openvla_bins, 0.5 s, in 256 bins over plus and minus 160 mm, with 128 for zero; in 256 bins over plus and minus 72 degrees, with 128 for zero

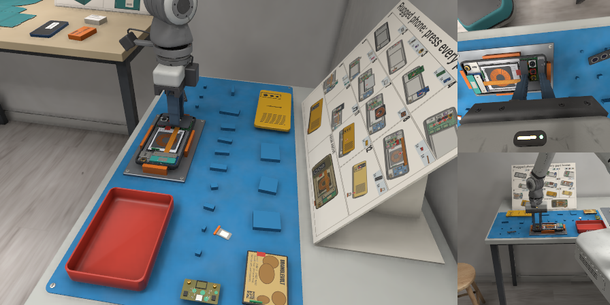R -109 -79 664, -6 78 63, 13 -62 77, 23. Camera 407, 5 -77 -64

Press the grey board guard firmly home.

128 134 133 128 128 128 52
